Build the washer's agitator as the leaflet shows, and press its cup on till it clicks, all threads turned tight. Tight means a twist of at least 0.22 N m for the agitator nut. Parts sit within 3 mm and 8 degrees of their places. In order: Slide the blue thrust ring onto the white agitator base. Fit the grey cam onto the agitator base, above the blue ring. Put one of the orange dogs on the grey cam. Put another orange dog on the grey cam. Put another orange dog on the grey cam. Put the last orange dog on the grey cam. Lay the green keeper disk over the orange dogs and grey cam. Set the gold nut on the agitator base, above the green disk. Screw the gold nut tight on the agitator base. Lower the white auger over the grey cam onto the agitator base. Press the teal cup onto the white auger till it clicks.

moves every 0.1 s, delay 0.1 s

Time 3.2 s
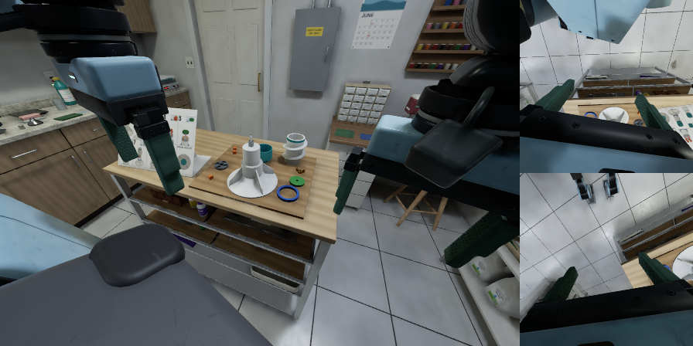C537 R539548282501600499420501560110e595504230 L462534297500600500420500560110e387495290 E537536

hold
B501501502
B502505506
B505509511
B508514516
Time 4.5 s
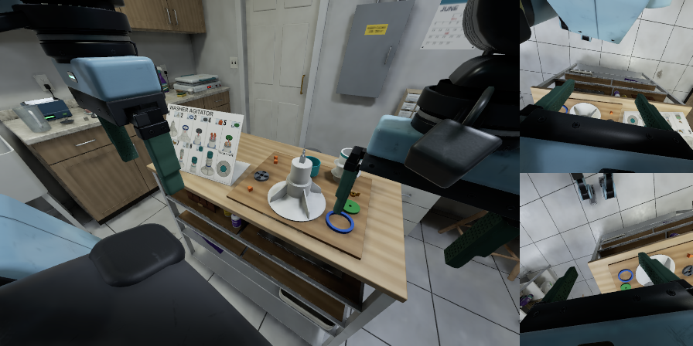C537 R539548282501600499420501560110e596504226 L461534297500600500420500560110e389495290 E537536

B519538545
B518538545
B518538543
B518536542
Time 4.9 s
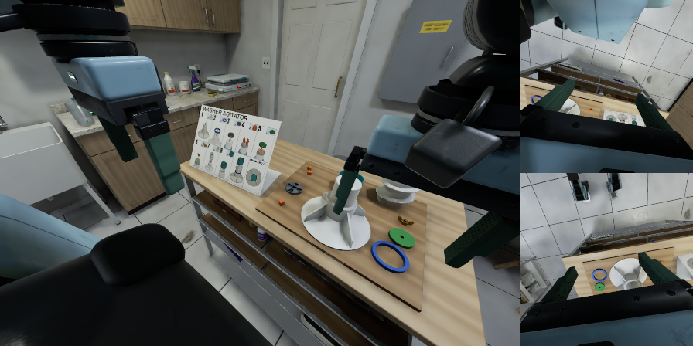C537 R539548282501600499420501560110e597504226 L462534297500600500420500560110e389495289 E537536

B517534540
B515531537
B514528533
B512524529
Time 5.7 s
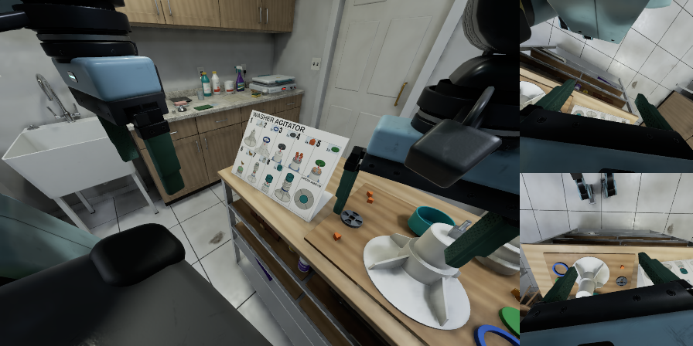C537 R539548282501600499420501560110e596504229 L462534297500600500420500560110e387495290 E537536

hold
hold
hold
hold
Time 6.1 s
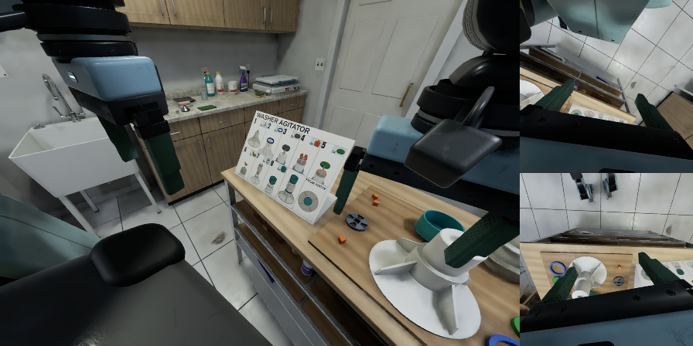C536 R539548282501600499420501560110e595505230 L461534297500600501420499560110e387495290 E537536

hold
hold
hold
hold
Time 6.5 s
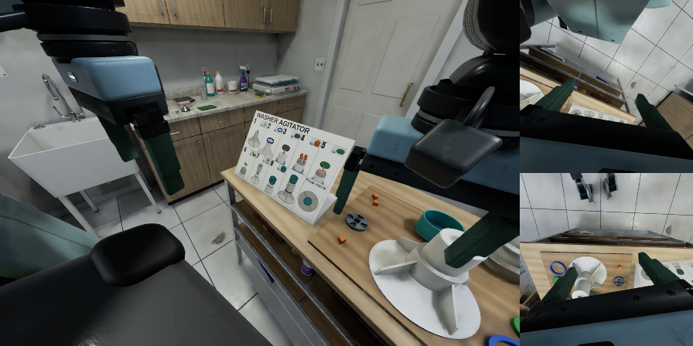C537 R539548282501600499420501560110e595504230 L462534297500600500420499560110e387495290 E537536

E491500
E468501
E435501
E402502
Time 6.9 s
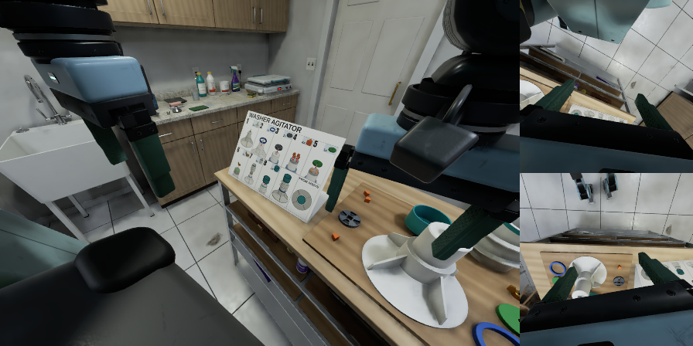C537 R530548288501600499411501546110e594504246 L451534290500600500412499547110e378495271 E527537

E377502
E366502
E370502
E389501
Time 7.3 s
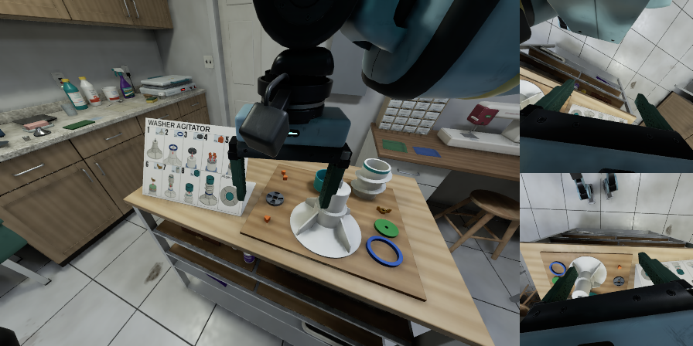C537 R493548295501600500400501492110e569504293 L424534255499600500400499493110e373495200 E495537

E419501
hold
hold
hold
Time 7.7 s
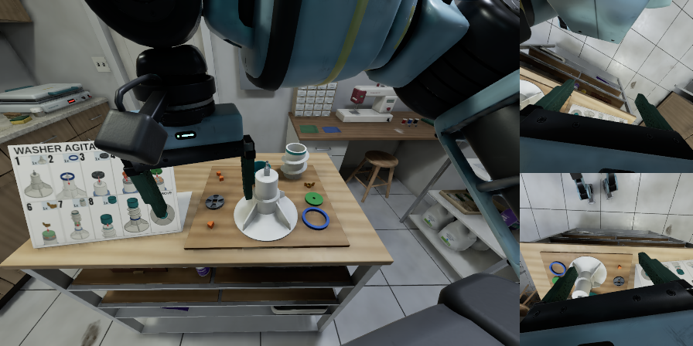C537 R479547292501600500404501471110e554504307 L420534239499600500404499472110e382495174 E483537

hold
hold
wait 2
R508506506498505500500
R518514512496510500500
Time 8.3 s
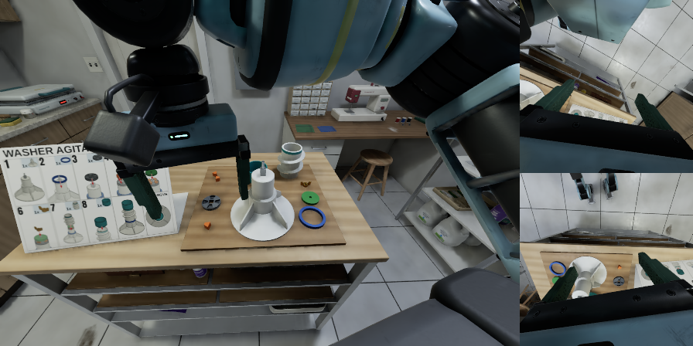C537 R480548293501600499403501474110e555505308 L420534239500600500404500471110e382495174 E483537

R529524521493516500500
R538532527491521499500
R542536530491524499500e548526509
R542537531491525500500e551526504
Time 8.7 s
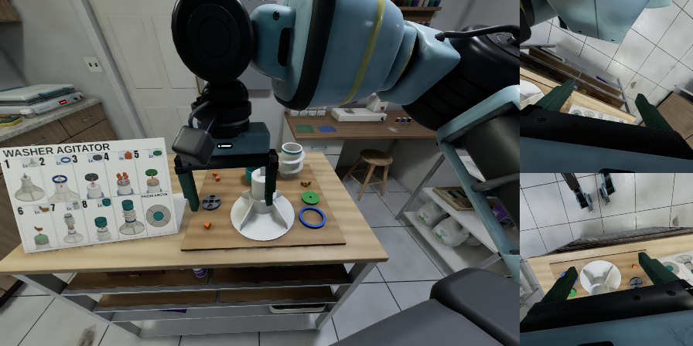C537 R493559302500599489400500498110e572515312 L420534239500600500404500471110e382495174 E483537

R543537531490525501500e552529500
R543537531490525502500e551530496
R542536532491525503500e549529491
R541536532492525504497e545529488
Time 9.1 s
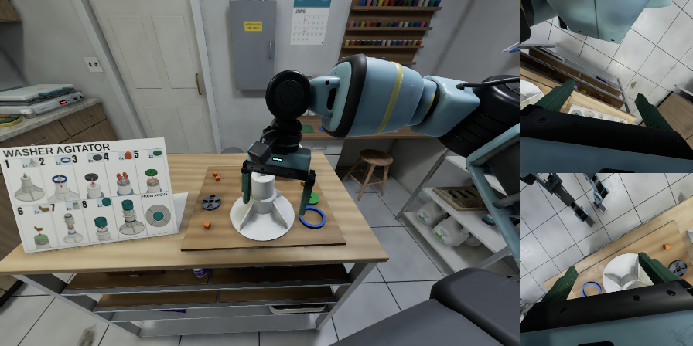C537 R511575315490597476407500536110e595527310 L420534239500600500404500471110e382495174 E483537

R541537532492525505500e542529485
R541536533492525505500e539526482
R541535533493524506500e534523481
R539535532493524506500e527521483
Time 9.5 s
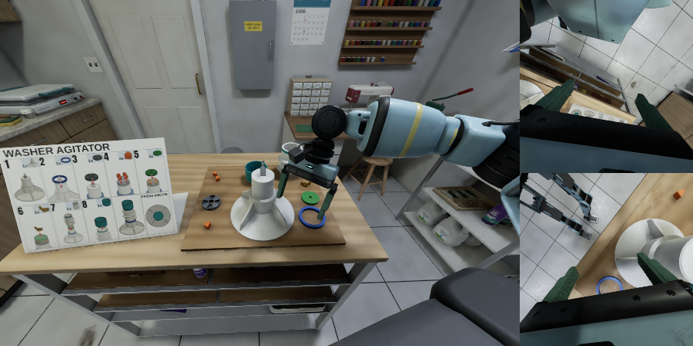C537 R531593331470591471430500571107e611539303 L420534239499600500404500471110e382495174 E483537

R531529527495520506500
R522524520497515505500
R513522511499509502500
R506520505
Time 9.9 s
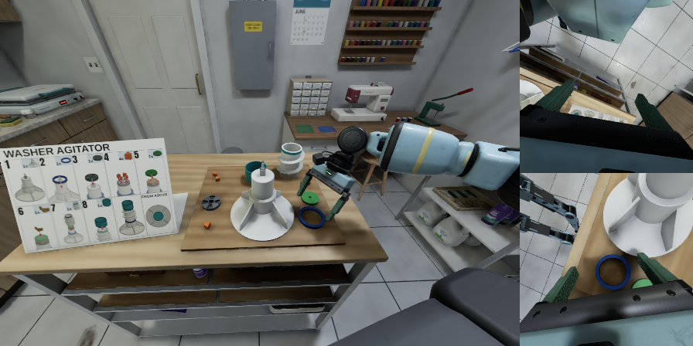C537 R541605340457587474449500586107e618546298 L420534239499600500404500471110e382495174 E483537

R502513502
hold
hold
hold
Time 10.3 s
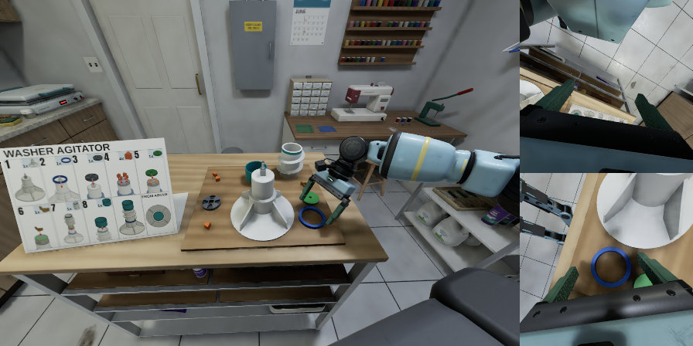C537 R542608341458587475449500586107e618547298 L420534239499600500404499471110e382495174 E483537

hold
R499507501
R499514502
R499518502
R499517501
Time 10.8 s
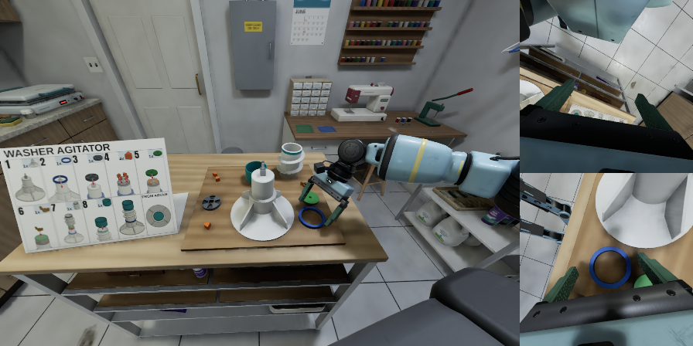C537 R542612341458587475449500586107e617549299 L420534239499600500404499471110e382495174 E483537

R500515501
R501512501
R500507500
hold
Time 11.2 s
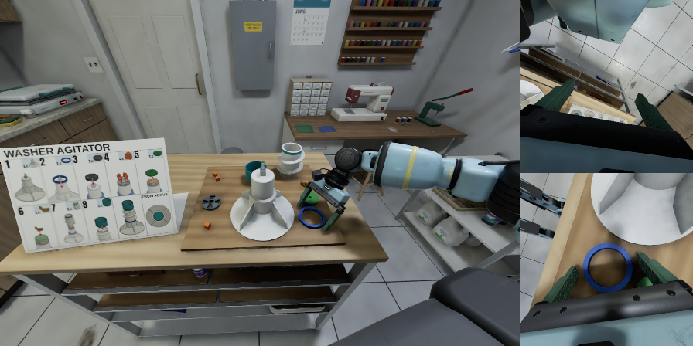C537 R542618342458587475449500586107e616551300 L420534239499600500404499471110e382495174 E483537

hold
R500500500500499501476
hold
hold
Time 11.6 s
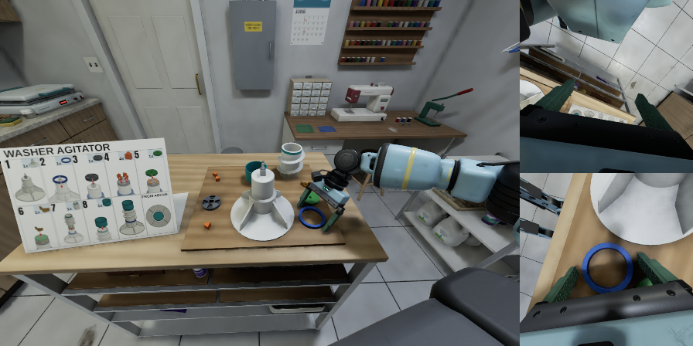C537 R542618341457587474448499585089e616551300 L420534239499600500404499471110e382495174 E483537

hold
hold
hold
R500489500500501500495e501492500
R500475500
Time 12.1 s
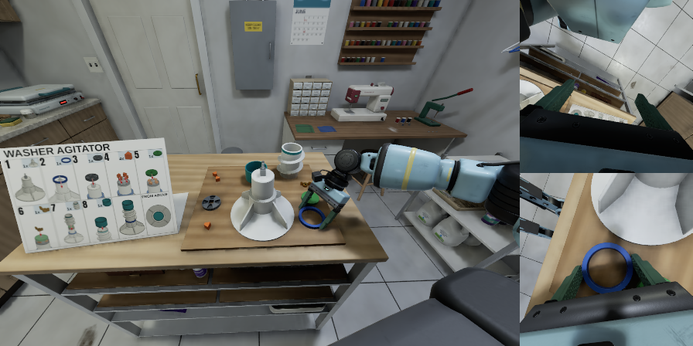C537 R542616341457587475449500586087e616549299 L420534239499600500404499471110e382495174 E483537

R500460500500500499500
R500449500
R500441500
R500439499e500479498
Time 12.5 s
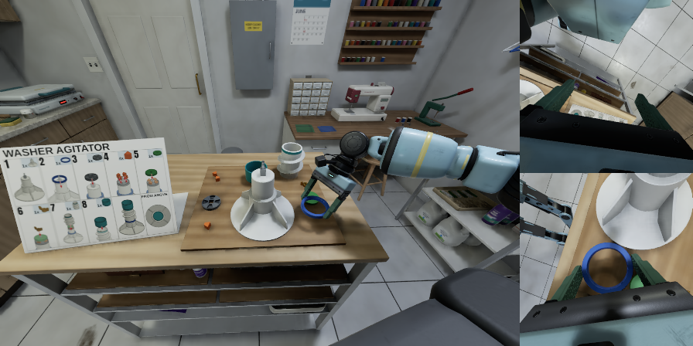C537 R542599341458587475449500586087e618543298 L420534239499600500404500471110e382495174 E483537

R499439500499500501500e498478499
R497440501
R488444502
R475448504
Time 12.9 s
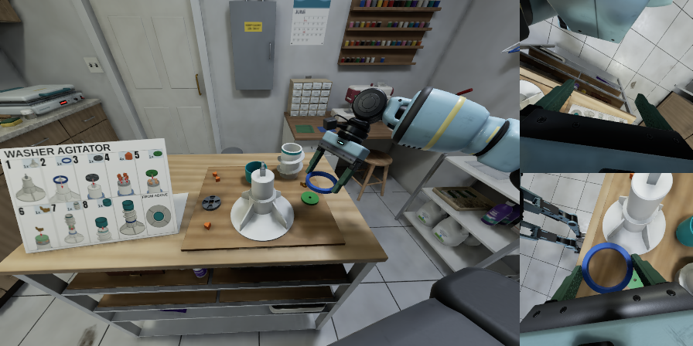C537 R541573342457587474449500586087e615534299 L420534239499600500404499471110e382495174 E483537

R459463506
R447477509e460482522
R442488510e454485522
R442494510e453490520
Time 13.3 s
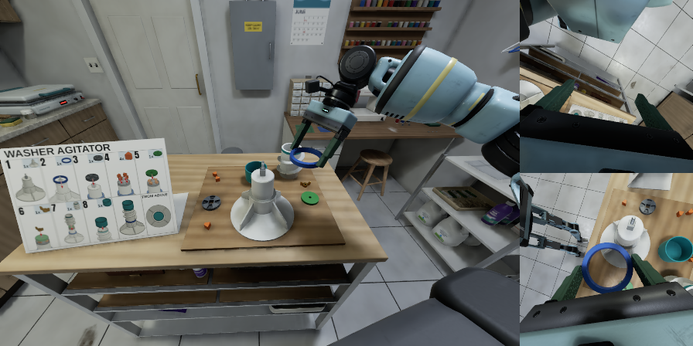C537 R522558345458587474448501586087e598527308 L420534239499600500404499471110e382495174 E483537

R449499509e458494516
R459501507e465496511
R475508504
R489515502
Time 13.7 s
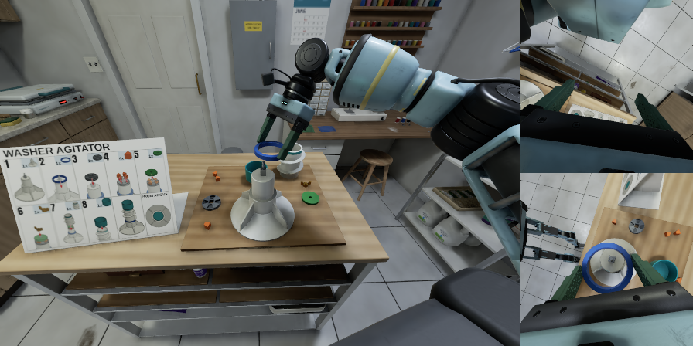C537 R502557348457587474448500586087e583525313 L420534239499600500404499471110e382495174 E483537

R497511501
R500504500
hold
hold
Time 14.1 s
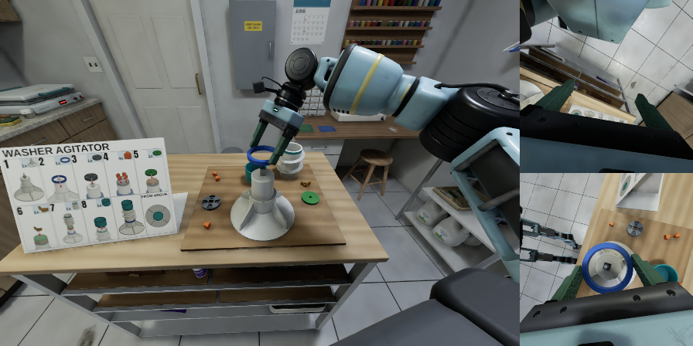C537 R500561348457587474449500586087e583526314 L420534239499600500404499471110e382495174 E483537

R500506498
R500513496
R500518497
R500520499
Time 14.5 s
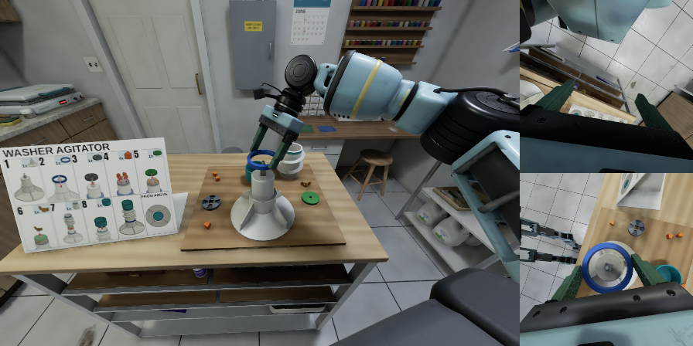C537 R500567347457587474449500586087e584528314 L420534239499600500404499471110e382495174 E483537

R500521501
R500521500
R500521500e503506500
R501524500
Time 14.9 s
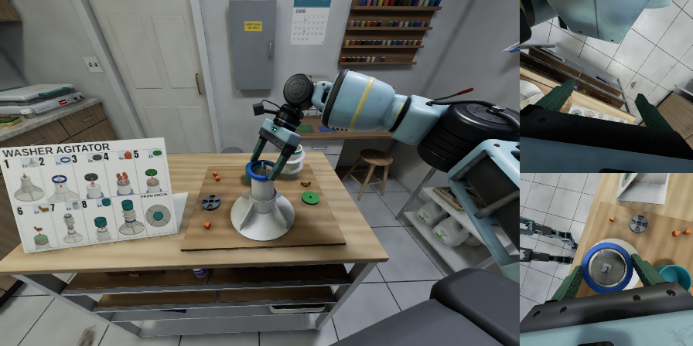C537 R500577347457587474449500586087e586533315 L420534239499600500404499471110e382495174 E483537

R500527500
R500531500
R500528500
R500523501
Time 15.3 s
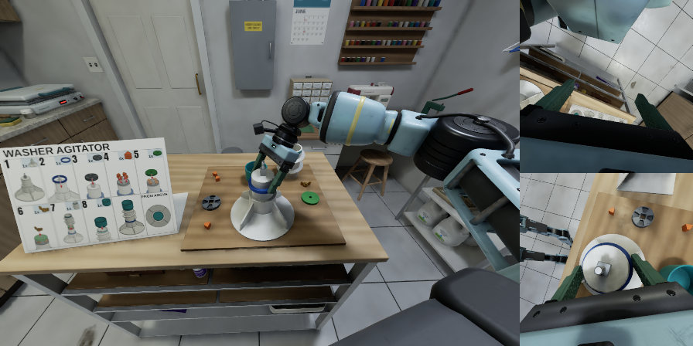C537 R500589347457587474449500586087e586538315 L420534239499600500404499471110e382495174 E483537

R500517500
R500511500
R500505500
R500502500
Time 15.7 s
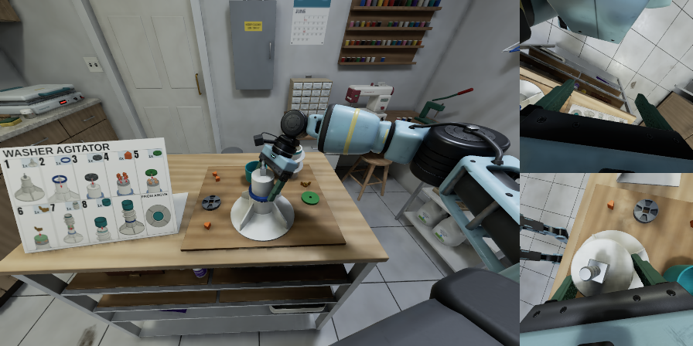C537 R500593347457587474449500586087e586541316 L420534239499600500404499471110e382495174 E483537

hold
hold
R500500500500500500514
hold
hold
